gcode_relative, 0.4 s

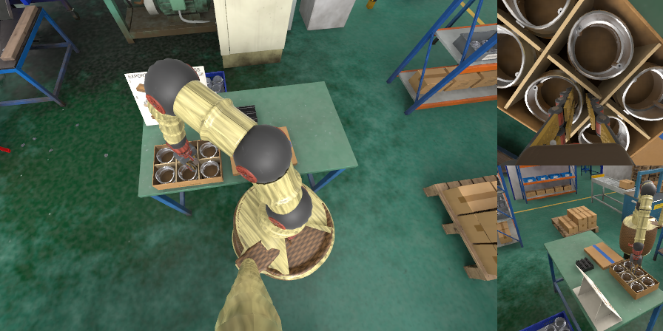R 521 134 63, -1 0 -100, 21 -98 0, 22. Base. Camera 25 158 1020, 30 -25 -92, -62 -78 0

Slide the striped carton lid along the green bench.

G91 G1 X0.4 Y0.4 Z45.9
